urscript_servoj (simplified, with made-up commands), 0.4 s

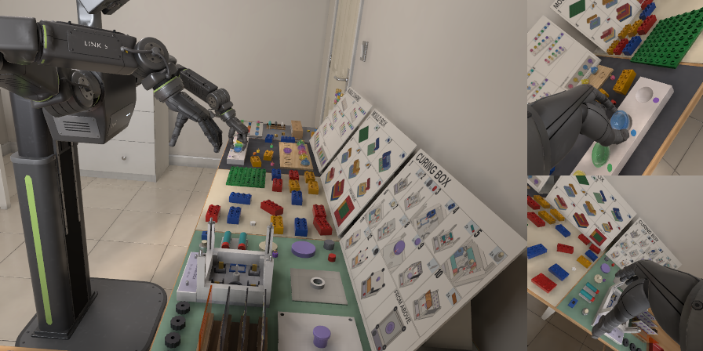R joints 18 116 -5 136 90 -55 49, 397 -312 245, 0 0 -100, 100 0 0, 81, tips 13 -10 103, 18 89 104, 3 90 105, -11 90 102, -24 88 86. L joints 100 87 -120 119 65 -37 24, 451 344 37, 0 0 -100, -95 32 0, 19, tips 13 -17 104, 13 -60 105, 5 -38 53, -8 -35 47, -18 -35 43. Torso joints 636. Base. Camera 545 -1159 515, 1 93 -36, 100 2 8
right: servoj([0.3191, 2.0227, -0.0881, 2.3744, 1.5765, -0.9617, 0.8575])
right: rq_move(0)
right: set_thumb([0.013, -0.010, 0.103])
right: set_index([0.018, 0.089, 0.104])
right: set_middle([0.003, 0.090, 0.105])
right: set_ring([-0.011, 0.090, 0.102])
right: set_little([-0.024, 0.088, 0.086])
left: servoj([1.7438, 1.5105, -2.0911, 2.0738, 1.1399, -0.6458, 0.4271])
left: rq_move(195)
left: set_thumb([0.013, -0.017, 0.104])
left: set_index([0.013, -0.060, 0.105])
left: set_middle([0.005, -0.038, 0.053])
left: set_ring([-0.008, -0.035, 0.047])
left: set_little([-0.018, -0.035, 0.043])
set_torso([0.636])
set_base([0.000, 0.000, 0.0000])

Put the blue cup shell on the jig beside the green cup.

right: servoj([0.3182, 2.0228, -0.0872, 2.3743, 1.5765, -0.9618, 0.8577])
left: servoj([1.7284, 1.5030, -2.0973, 2.0663, 1.1201, -0.6269, 0.4415])
left: rq_move(243)
left: set_thumb([0.013, -0.026, 0.102])
left: set_index([0.014, -0.052, 0.103])
left: set_middle([0.005, -0.037, 0.053])
left: set_little([-0.018, -0.034, 0.043])
